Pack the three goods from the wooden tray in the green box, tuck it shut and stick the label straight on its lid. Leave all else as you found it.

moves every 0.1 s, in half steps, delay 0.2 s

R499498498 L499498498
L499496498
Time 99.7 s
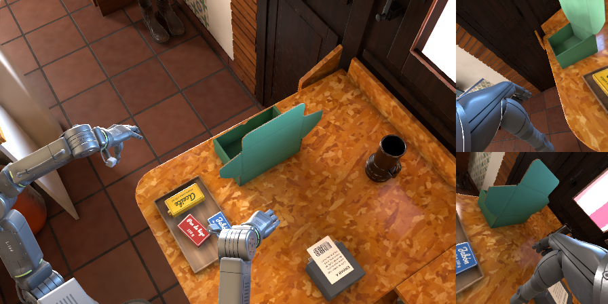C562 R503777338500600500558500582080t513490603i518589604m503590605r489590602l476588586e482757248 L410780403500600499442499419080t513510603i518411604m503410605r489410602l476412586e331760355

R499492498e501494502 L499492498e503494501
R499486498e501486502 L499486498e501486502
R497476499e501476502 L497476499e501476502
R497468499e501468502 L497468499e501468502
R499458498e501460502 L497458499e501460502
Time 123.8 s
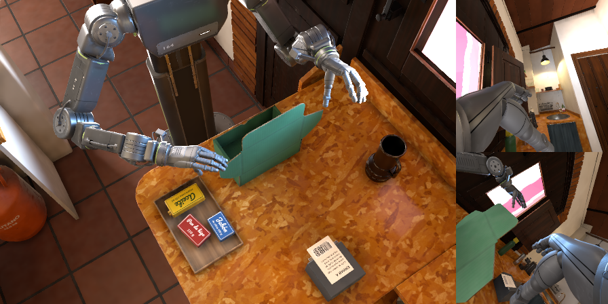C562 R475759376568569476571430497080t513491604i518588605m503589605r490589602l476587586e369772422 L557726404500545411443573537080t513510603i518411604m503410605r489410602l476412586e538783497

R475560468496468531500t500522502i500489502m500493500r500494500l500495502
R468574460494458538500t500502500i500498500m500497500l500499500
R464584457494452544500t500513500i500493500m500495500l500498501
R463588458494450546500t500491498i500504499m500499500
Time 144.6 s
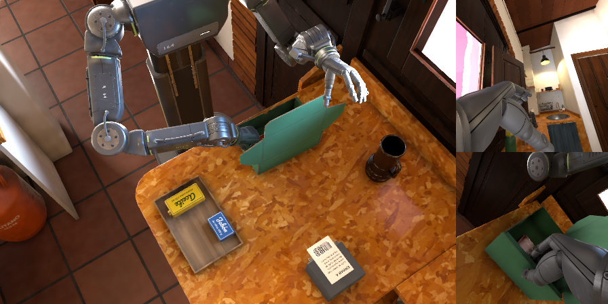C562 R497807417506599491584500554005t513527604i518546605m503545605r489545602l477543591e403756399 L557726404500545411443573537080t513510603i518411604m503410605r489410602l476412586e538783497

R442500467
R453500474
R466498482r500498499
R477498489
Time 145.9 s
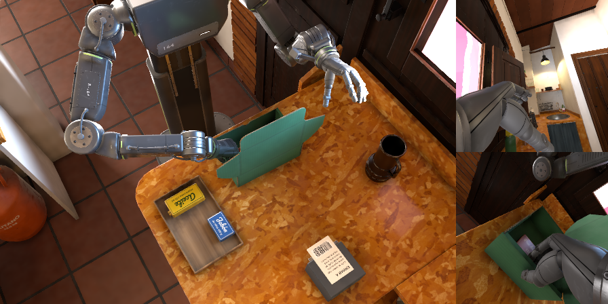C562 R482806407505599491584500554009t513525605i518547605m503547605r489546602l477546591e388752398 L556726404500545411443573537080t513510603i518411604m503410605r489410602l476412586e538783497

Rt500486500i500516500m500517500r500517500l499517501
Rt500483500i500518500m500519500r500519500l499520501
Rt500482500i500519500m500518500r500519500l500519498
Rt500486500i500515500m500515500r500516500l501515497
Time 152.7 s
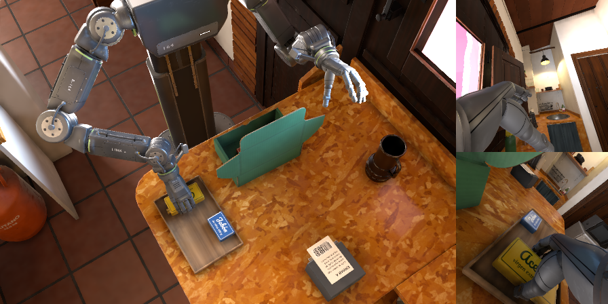C562 R450819378500600500552500414057t513502604i518570605m503571606r489568602l477572591e365758412 L556726404500545411443573537080t513510603i518411604m503410605r489410602l476412586e538783497

Ri499490499m500494499l500498500
Rt500518499
Rt499518499l500498500
Ri500490499
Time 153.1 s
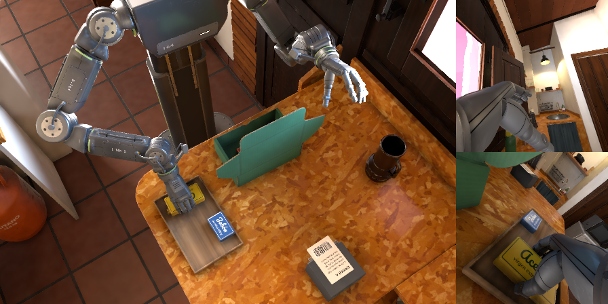C562 R450819378500600500552500414053t514504605i518570605m503570605r490569602l477570592e365758412 L556726404500545411443573537080t513510603i518411604m503410605r489410602l476412586e538783497

hold
Rl500498500
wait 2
R501488504500498500500
R503474509500496500500
R511446521500484500500
R521422537500472500500e492466484
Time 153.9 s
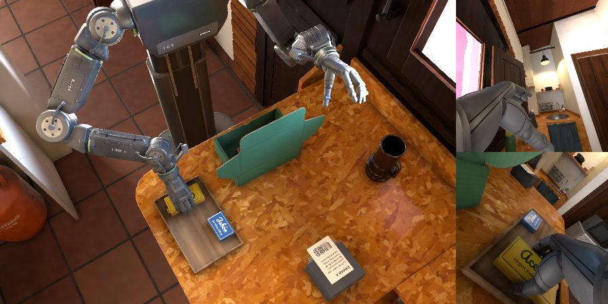C562 R450819378500600500552500415053t514504605i517570605m503569605r490569602l477568591e365758412 L556726404500545411443573537080t513510603i518411604m503410605r489410602l476412586e538783497

R537408559500454500500t498519498r500497500e495460479
R550404580500442500500e504464475
R563414601500432500500e520476472
R575426610500426500500e538488468
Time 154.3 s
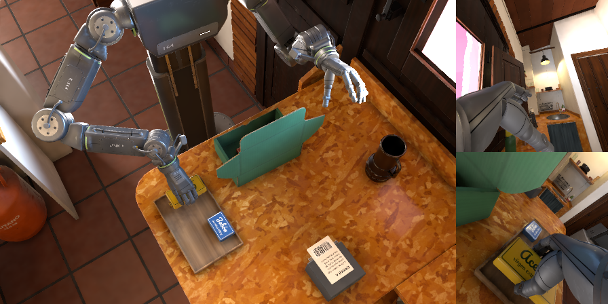C562 R452809383500600500562500422053t514504605i517570605m503569605r490569602l477567591e363753410 L556726404500545411443573537080t513510603i518411604m503410605r489410602l476412586e538783497

R588440612500424500500e561498463
R600452610500424500500e585504459
R614464601500424500500
R624474593500424500500
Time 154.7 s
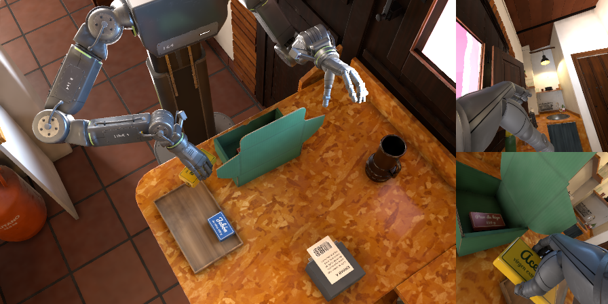C562 R463797398500600500587500450053t513504605i517570605m503569605r489569602l477568591e368751406 L556726404500545411443573537080t513510603i518411604m503410605r489410602l476412586e538783497

R633482582502424499500
R640490571502424499500
R643498562502424499500
R645502555499426498500
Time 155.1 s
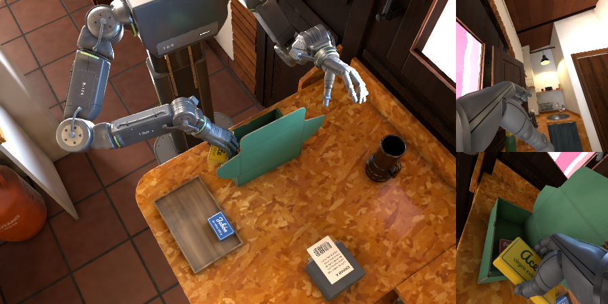C562 R482792413499600499599501489053t513504605i517570605m503569605r489569602l477568591e386752399 L556726404500545411443573537080t513510603i518411604m503410605r489410602l476412586e538783497

R641508550499430498500
R631512545499440498500
R603514535499456498500
R572512526501472497500
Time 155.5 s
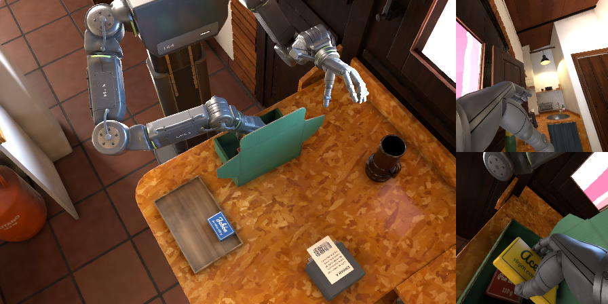C562 R504793421499600500596501529053t513504605i517570605m503569605r489569602l477568591e411752397 L557726404500545411443573537080t513510603i518411604m503410605r489410602l476412586e538783497

R539506516
hold
R503498503499498498500
hold
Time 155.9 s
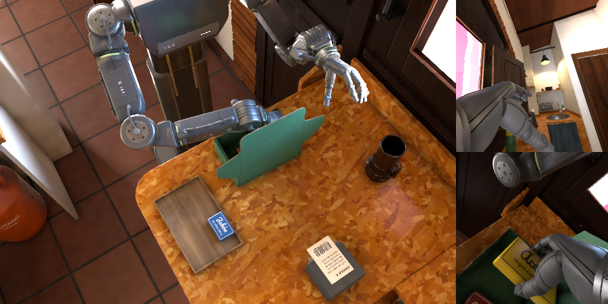C562 R519795426499600500588501548053t513504604i517570605m503569605r489569602l477568591e427752401 L557726404500545411442573537080t513510603i518411604m503410605r489410602l476412586e538783497

hold
hold
hold
hold
hold
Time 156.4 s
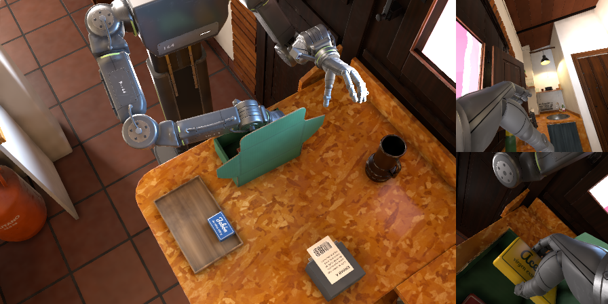C562 R519795426500600500588500548053t513504604i517570605m503569605r489569602l477568591e427752401 L557726404500545411443573537080t513510603i518411604m503410605r489410602l476412586e538783497

R496498499
hold
hold
R496498501
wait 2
R495506504500496500500
R494518506500492500500
R494542506500490500500
R494564506500490500500
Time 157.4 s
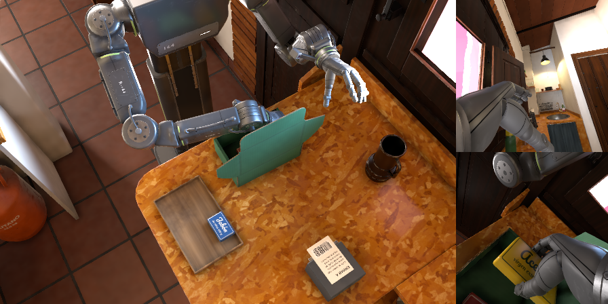C562 R519796426500600500588500548053t513504604i517570605m503569605r489569602l477568591e427752401 L557726404500545411443573537080t513510603i518411604m503410605r489410602l476412586e538783497

R494584506e503532520
R495592504
R497586503
R497574503
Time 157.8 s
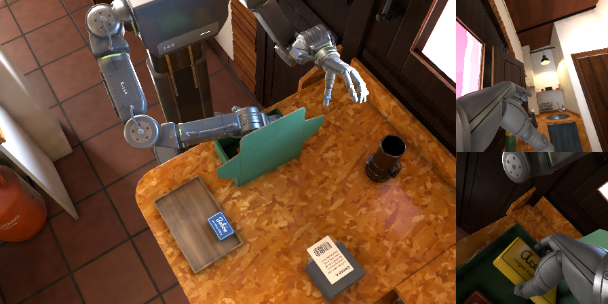C562 R519804427500600500585500553053t513504604i517570605m503569605r489569602l477568591e427756403 L557726404500545411443573537080t513510603i518411604m503410605r489410602l476412586e538783497

R496552501t498519499i501491500m501495500r499497500l501499500
R496532501
hold
R496506501t498514499i500493499m500496499r500498500
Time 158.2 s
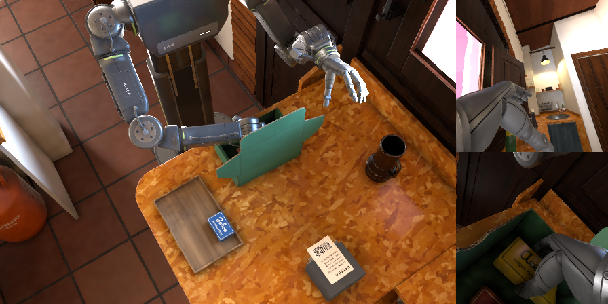C562 R518817427499600500585500553053t513504605i518570605m503569605r489569602l477568591e427761407 L557726404500545411443573537080t513510603i518411604m503410605r489410602l476412586e538783498

Rt500505500i500498500m500499500r500499500l500499500
Rt501500500i500501500m500501500r500501500l500501500
Rt501499500i500502500m500502500r500502500
Rt500499500i500502500m500502500r500502500l500502500
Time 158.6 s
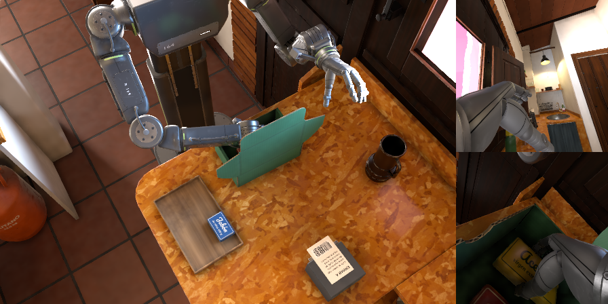C562 R518819427500600500585500553054t512502604i518570605m504569606r488569602l477568591e427762407 L557726404500545411443573537080t513510603i518411604m503410605r489410602l476412586e538783498

Rt500498500i500503500m500503500r500503500l500503500
Rt500495500i500507500m500507500r500507500l500506500
Ri499508500m500508500r501509500l500509499
Rt500499500
Rt500502500
Rl500502499
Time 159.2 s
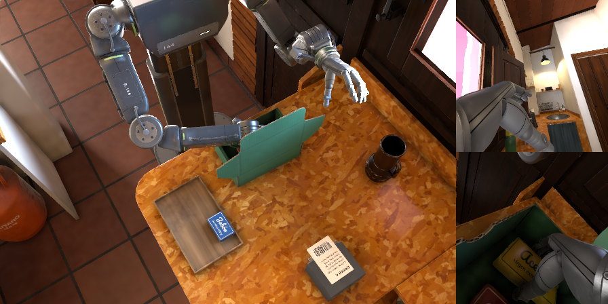C562 R518819427500600500585500553067t513497604i518577606m504577606r489576602l477576591e427762407 L557726404500545411443573537080t513510603i518411604m503410605r489410602l476412586e538783498

hold
hold
Rl499502499
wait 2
R496484499
R491466499t500502500i500498500m500498500r500498500l499501500
R480436492t500504500i500499500m500500499
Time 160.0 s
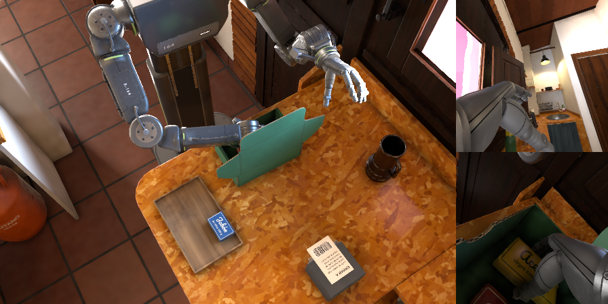C562 R518819427500600500585500553068t513499604i517580606m504579606r489580602l477578591e427762407 L557726404500545411443573537080t513510603i518411604m503410605r489410602l476412586e538783498

R467410484t500510501i500496501m500498500
R449390473t500502500i500501500m500500499
R433382463t500498500i500499500m500499500e434442448
R417382454i500500499m500499500
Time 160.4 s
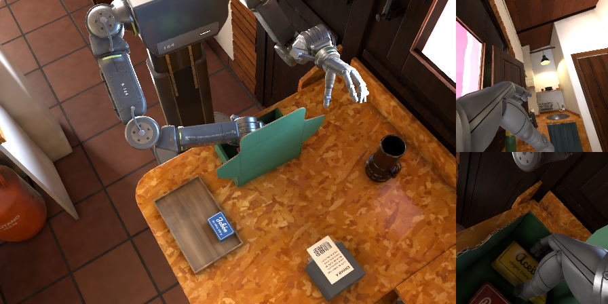C562 R516811426500600500585500553062t513503605i517578606m504579605r489578602l477578591e425759404 L557726404500545411443573537080t513510603i518411604m503410605r489410602l476412586e538783498

R405388450
R397394444
R391400440
R389408434
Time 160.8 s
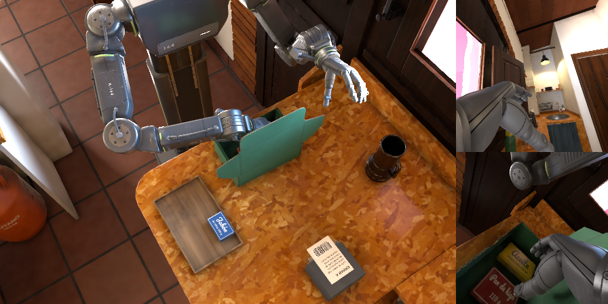C562 R505793419500600500585500553063t513502605i517577605m504577605r489578602l477579590e413750397 L557726404500545411443573537080t513510603i518411604m503410605r489410602l476412586e538783497

R390412429
R394418422
R399424412e413448500
R412436396e428438499
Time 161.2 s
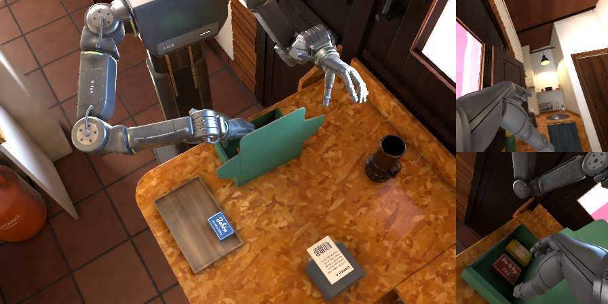C562 R486777408500600500585500553063t513502605i517577605m504577605r489578602l477579590e392741393 L556726404500545411443573537080t513510603i518411604m503410605r489410602l476412586e538783497

R429448383e454436496
R455468372e487442492
R479490363e521450487
R503520366e550472485
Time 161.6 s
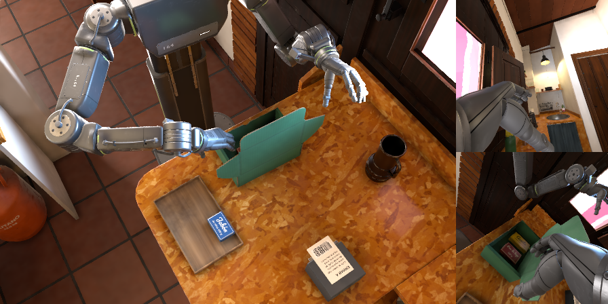C562 R474768394500600500585500553063t513502605i517577605m504577605r489578602l477579590e384733393 L556726404500545411443573537080t513510603i518411604m503410605r489410602l476412586e538783497

R518548372e573484484
R524580391e583510489
R524604408e589528493
R521624430
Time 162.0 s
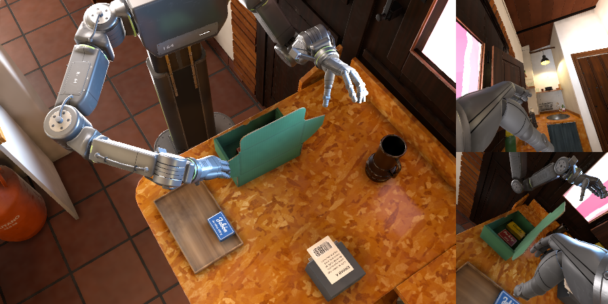C562 R473769372500600501585499553063t513501605i517577605m504577605r489578602l477579590e389728391 L556726404500545411443573537080t513510603i518411604m503410605r489410602l476412586e538783497

R515638451
R511642469
R507636483
R504610492
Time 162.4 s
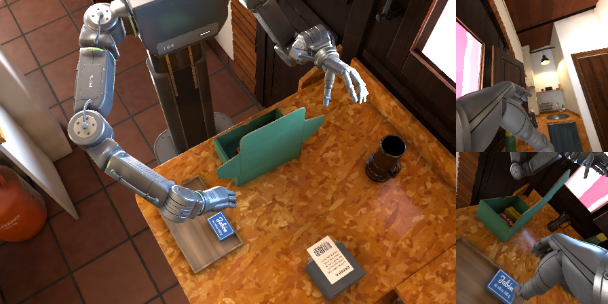C562 R476787359500600501585499553063t513501605i517577605m504577605r489578602l477579590e402733391 L556726404500545411443573537080t513510603i518411604m503410605r489410602l476412586e538783497

R502580499
R499546503
hold
hold
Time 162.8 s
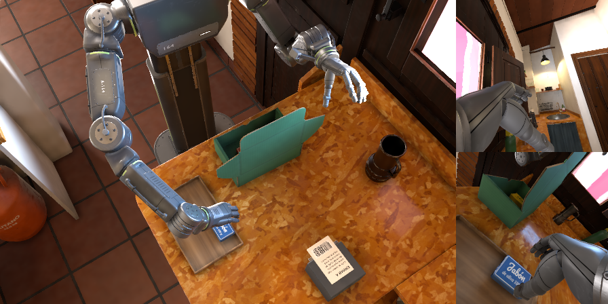C562 R477805356500600501585500553063t513501605i517577605m504577605r489578602l477579590e410743393 L556726404500545411443573537080t513510603i518411604m503410605r489410602l476412586e538783497

R499502503
hold
hold
R497510503i500499500r500498500l500499500
